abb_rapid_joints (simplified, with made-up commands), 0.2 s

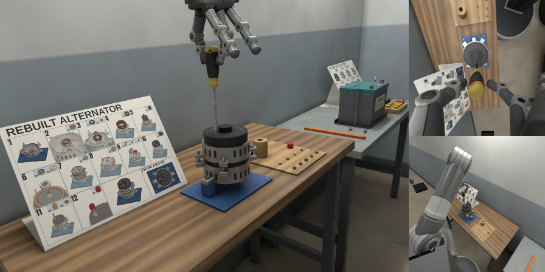R joints 61 44 44 89 -53 71 -131, 577 -310 378, 0 0 -100, -22 98 0, 42, tips 0 -34 175, 30 125 157, 0 31 178, -30 123 159. Torso joints 983. Base. Camera 900 428 433, -34 -88 -31, -92 38 -7
MoveAbsJ [60.6,44.0,43.8,89.2,-53.3,71.4,-130.5], v10, fine, tool0;
g_MoveTo 41.9;
Set_thumb [0.0,-33.7,175.3];
Set_index [30.3,124.7,156.6];
Set_middle [0.0,31.5,177.7];
Set_ring [-30.3,122.8,158.8];
Set_torso [983.4];
Set_base [0.0,0.0,0.0];

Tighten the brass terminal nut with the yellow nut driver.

MoveAbsJ [63.2,46.0,48.3,89.3,-57.9,73.2,-149.3], v100, fine, tool0;
g_MoveTo 42.1;
Set_thumb [0.0,-33.8,175.3];
Set_index [30.3,124.4,156.8];
Set_middle [0.0,31.6,177.7];
Set_ring [-30.3,125.3,156.3];
Set_base [0.1,0.0,0.0];
